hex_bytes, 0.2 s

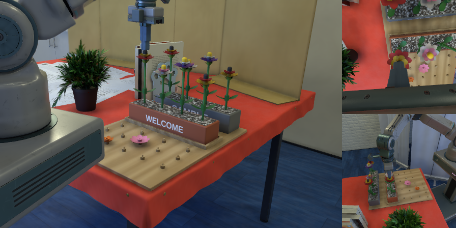R -74 179 1102, 1 100 1, 78 0 -63, 0. Base. Camera 442, 1 34 94, 100 -4 0

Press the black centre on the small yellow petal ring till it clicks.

7FF800829800800800FF3800800800
